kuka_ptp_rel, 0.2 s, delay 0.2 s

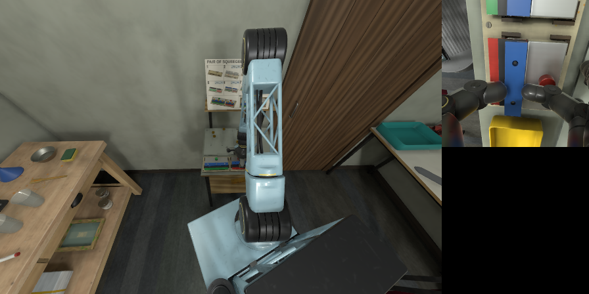R joints 23 42 -3 130 11 12 -13, 468 -203 45, -6 3 -100, 91 -41 -6, 17, tips 0 -23 158, 30 94 177, 0 18 160, -30 94 176. Torso joints 610. Camera 8 171 936, 57 -27 -78, -43 -90 0

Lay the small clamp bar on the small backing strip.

PTP_REL {A1 0.02, A2 0.09, A3 0.01, A4 -0.05, A5 -0.01, A6 -0.02, A7 -0.01}
GRIP(18.8)
SET_thumb({thumb_x 0.0, thumb_y -3.0, thumb_z 1.0})
SET_middle({middle_x 0.0, middle_y 4.0, middle_z 1.0})
